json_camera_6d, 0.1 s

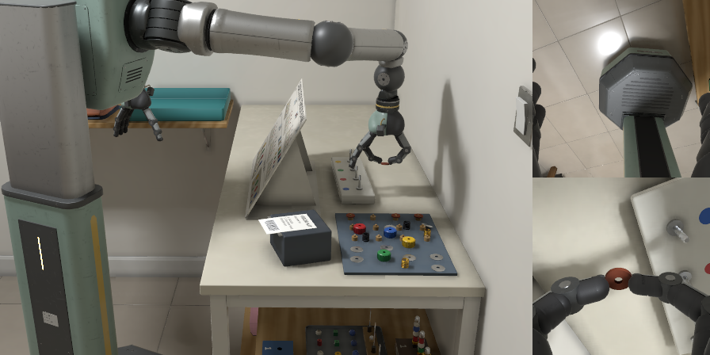R 312 -38 1757, 1 93 37, -96 -9 25, 14, tips 0 -18 129, 23 82 143, 0 13 131, -23 86 142. L -402 -140 2104, 1 93 37, 90 16 -41, 126, tips 0 76 145, 23 -74 147, 0 -74 147, -23 -74 147. Base. Camera 721, -1 -93 -37
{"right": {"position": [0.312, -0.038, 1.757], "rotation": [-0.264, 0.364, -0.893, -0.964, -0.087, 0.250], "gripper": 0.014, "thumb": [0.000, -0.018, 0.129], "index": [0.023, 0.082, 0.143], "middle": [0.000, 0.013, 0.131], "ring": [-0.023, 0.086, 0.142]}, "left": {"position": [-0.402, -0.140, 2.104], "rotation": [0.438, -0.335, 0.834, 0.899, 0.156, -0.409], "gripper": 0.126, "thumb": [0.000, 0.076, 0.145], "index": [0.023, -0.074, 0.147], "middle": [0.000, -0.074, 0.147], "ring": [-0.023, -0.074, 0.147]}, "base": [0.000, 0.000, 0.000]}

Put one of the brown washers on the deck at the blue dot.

{"right": {"position": [0.302, -0.041, 1.756], "rotation": [-0.110, 0.373, -0.921, -0.994, -0.031, 0.106], "gripper": 0.000, "thumb": [0.000, -0.014, 0.127], "index": [0.023, 0.082, 0.143], "middle": [0.000, 0.008, 0.128], "ring": [-0.023, 0.086, 0.142]}, "left": {"position": [-0.402, -0.140, 2.104], "rotation": [0.438, -0.334, 0.835, 0.899, 0.155, -0.409], "gripper": 0.126, "thumb": [0.000, 0.076, 0.145], "index": [0.023, -0.074, 0.147], "middle": [0.000, -0.074, 0.147], "ring": [-0.023, -0.074, 0.147]}, "base": [0.000, 0.000, 0.000]}
